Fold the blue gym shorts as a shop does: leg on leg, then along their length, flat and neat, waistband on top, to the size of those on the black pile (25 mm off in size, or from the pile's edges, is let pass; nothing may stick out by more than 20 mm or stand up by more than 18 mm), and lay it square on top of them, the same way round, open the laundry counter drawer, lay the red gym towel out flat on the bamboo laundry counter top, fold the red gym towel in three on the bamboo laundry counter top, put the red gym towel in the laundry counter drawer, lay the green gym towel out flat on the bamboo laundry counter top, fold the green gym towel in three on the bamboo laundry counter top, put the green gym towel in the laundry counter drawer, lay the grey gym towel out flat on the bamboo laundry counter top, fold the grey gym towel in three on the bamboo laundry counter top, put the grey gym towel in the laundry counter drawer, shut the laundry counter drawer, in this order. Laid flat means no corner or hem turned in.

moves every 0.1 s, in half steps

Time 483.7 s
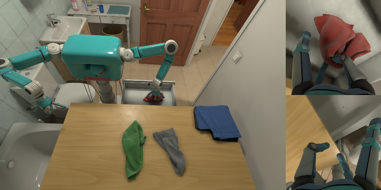C555 R349719366504598483477517596031t500478623i596500609m500522623r404500608e284666413 L538770433500600498503502600003t500498621i575500622m500482622r415500618e556653464

L498512482498500501500
L499512484
L499510484497500499500
L501508486
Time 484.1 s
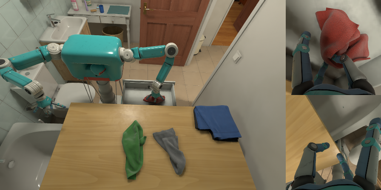C555 R349719366504598483477517596031t500478623i596500609m500522623r404500608e284666413 L538773429500600497503503600003t500498621i575500622m500482622r415500618e557656460

L500508488
L500504493
hold
hold
L498498501
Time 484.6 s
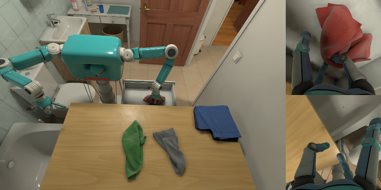C555 R349719366504598483477517596031t500478623i596500609m500522623r404500608e284666413 L538775427500600497503503600003t500498621i575500622m500482622r415500618e557657458

L498500497498498501500
L496504493
L496504493498496501500
L494504494
